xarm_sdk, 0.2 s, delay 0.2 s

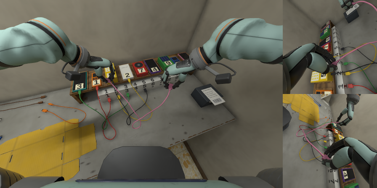R 364 -112 258, 0 0 -100, 29 96 0, 12, tips 14 26 104, 21 50 105, 6 49 105. L 400 135 256, 1 0 -100, -69 72 0, 8, tips 13 -28 105, 20 -48 105, 5 -48 105. Base. Head 0 48. Camera 123 1 534, 59 0 -81, 0 -100 0
right.set_servo_cartesian([363.8, -112.1, 257.8, -179.8, 0.1, 163.2])
right.set_gripper_position(122)
right.move_thumb(13.5, 25.7, 104.1)
right.move_index(20.8, 50.3, 105.3)
right.move_middle(6.3, 49.3, 105.5)
left.set_servo_cartesian([400.5, 135.5, 256.4, -179.7, 0.2, -136.0])
left.set_gripper_position(81)
left.move_thumb(12.7, -27.6, 104.8)
left.move_index(19.8, -47.7, 105.4)
left.move_middle(5.2, -48.2, 105.1)
base.move(0.0, 0.0, 0.0)
head.move(-0.1, 48.1)

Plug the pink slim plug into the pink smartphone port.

right.set_servo_cartesian([362.9, -102.9, 261.4, -180.0, 0.0, 160.7])
right.set_gripper_position(2)
right.move_thumb(14.9, 46.8, 96.1)
right.move_index(19.3, 42.8, 102.8)
right.move_middle(4.7, 37.1, 99.5)
left.set_servo_cartesian([403.8, 153.7, 259.3, -179.7, 0.1, -138.0])
left.set_gripper_position(0)
left.move_thumb(14.6, -46.4, 97.6)
left.move_index(18.1, -38.7, 101.9)
left.move_middle(4.7, -40.2, 101.2)
